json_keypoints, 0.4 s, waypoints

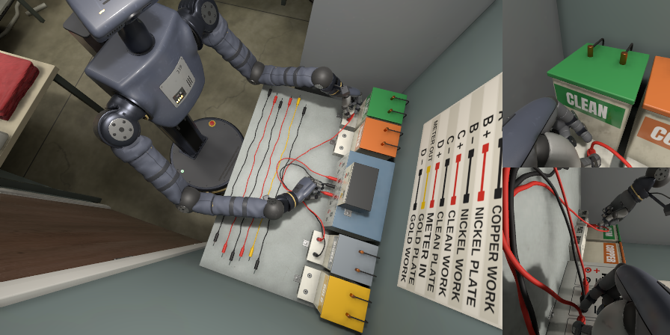R 694 -43 60, 78 27 -56, -18 96 21, 7, tips 15 31 124, 15 63 125, 7 43 71, -10 41 64, -22 40 58. L 673 303 85, 48 -32 -82, -56 -83 0, 7, tips 15 -31 124, 16 -63 125, 6 -43 74, -10 -41 65, -21 -39 59. Base. Camera 573 -275 975, -17 20 -97, 88 48 -5
{"right": {"points": [599.8, -75.1, 127.0, 696.2, -55.7, 56.9, 691.4, -30.2, 62.4], "thumb": [15.4, 31.5, 124.0], "index": [15.4, 62.9, 125.2], "middle": [6.7, 43.2, 70.6], "ring": [-10.1, 40.8, 64.1], "little": [-21.9, 39.5, 58.1]}, "left": {"points": [615.3, 341.3, 183.0, 665.0, 291.6, 84.8, 680.2, 313.9, 84.9], "thumb": [15.3, -31.2, 124.3], "index": [15.6, -63.1, 125.1], "middle": [6.4, -43.3, 73.7], "ring": [-9.7, -41.0, 65.1], "little": [-21.1, -38.7, 59.1]}, "base": [0.0, 0.0, 0.000]}

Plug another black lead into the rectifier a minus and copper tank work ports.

{"right": {"points": [581.2, -93.1, 169.6, 678.6, -83.6, 98.5, 675.3, -53.6, 104.6], "thumb": [14.6, 28.2, 124.8], "index": [14.6, 65.1, 125.9], "middle": [6.5, 43.9, 74.1], "ring": [-10.1, 39.8, 65.7], "little": [-21.6, 39.5, 58.4]}, "left": {"points": [582.8, 354.9, 208.0, 625.0, 309.3, 104.2, 643.6, 334.2, 105.4], "thumb": [14.5, -28.8, 124.3], "index": [14.8, -65.5, 125.2], "middle": [6.2, -43.3, 73.9], "ring": [-9.7, -40.0, 65.6], "little": [-20.8, -38.8, 59.2]}}
